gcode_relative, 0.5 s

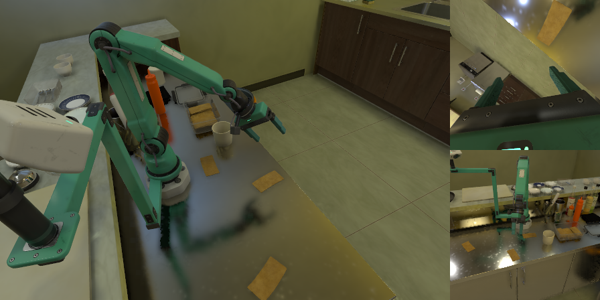R 394 -57 1032, 58 -8 -81, -70 46 -55, 96. Camera 184 -698 1571, 6 74 -67, 98 -16 -8

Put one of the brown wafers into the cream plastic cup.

G91 G1 X-6.6 Y-22.1 Z-116.9 A22.0 B8.9 C-39.1 S96.5
